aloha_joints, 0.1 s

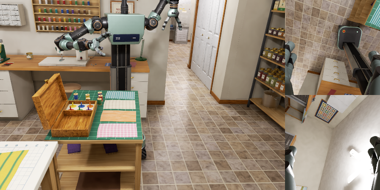R joints -9 62 127 -18 3 49, 543 -238 1303, 80 58 17, -43 35 83, 126, tips 0 -75 146, 12 74 147, -12 74 147. L joints 19 146 126 -32 79 -71, 315 326 1371, 0 0 -100, 0 -100 0, 126, tips 0 75 145, 12 -74 147, -12 -74 147. Torso joints 830. Base. Camera 2010 -467 1582, -87 29 -40, 30 95 3
[0.334, 2.556, 2.194, -0.561, 1.377, -1.236, 1.00, 0.000, 0.075, 0.145, 0.012, -0.074, 0.147, -0.012, -0.074, 0.147, -0.150, 1.084, 2.221, -0.321, 0.057, 0.847, 1.00, 0.000, -0.075, 0.146, 0.012, 0.074, 0.147, -0.012, 0.074, 0.147, 0.830, 0.000, 0.000, 0.000]

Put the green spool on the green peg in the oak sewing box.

[0.334, 2.553, 2.196, -0.564, 1.376, -1.234, 1.00, 0.000, 0.075, 0.145, 0.012, -0.074, 0.147, -0.012, -0.074, 0.147, -0.203, 0.922, 2.253, -0.117, -0.165, 0.657, 1.00, 0.000, -0.075, 0.146, 0.012, 0.074, 0.147, -0.012, 0.074, 0.147, 0.831, 0.000, 0.000, 0.000]
